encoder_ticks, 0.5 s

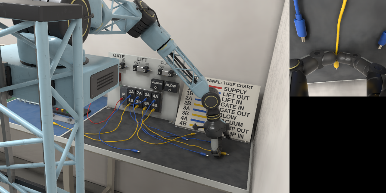R joints -4 90 -46 82 -95 -30 105, 709 -389 856, 9 -27 -96, 99 -3 10, 0, tips 0 -15 157, 30 123 159, 0 7 160, -30 123 158. Torso joints 828. Camera -487 -442 1528, 88 33 -34, 37 -93 6
2008,3073,1529,2984,968,1708,3238,0,0,-15,157,30,123,159,0,7,160,-30,123,158,828

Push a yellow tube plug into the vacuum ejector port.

1993,3028,1514,3029,959,1693,3224,0,0,-7,153,30,109,170,0,-5,153,-30,108,170,828
